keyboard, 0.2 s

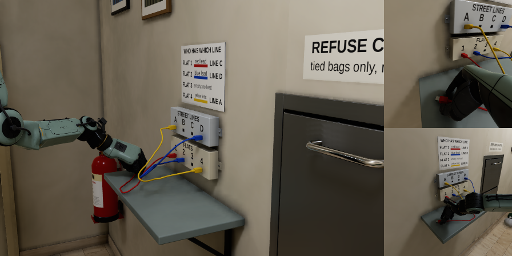R -218 410 1385, 14 82 55, 97 0 -25, 14, tips 20 33 149, 20 80 150, 8 52 89, -13 49 80. Camera 434, 0 18 98, 100 0 0

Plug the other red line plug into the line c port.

> d1 f5
